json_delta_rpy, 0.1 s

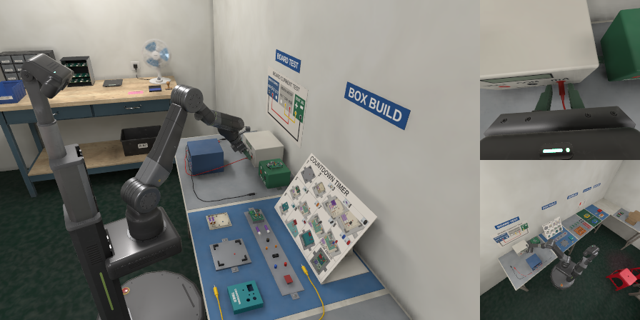R 697 184 903, 54 -15 -83, -25 -97 1, 30. Base. Camera -102 -1027 1715, 45 74 -50, 86 -52 1

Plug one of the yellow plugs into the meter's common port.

{"arm": {"position": {"x": -2.4, "y": 0.4, "z": 9.0}}}
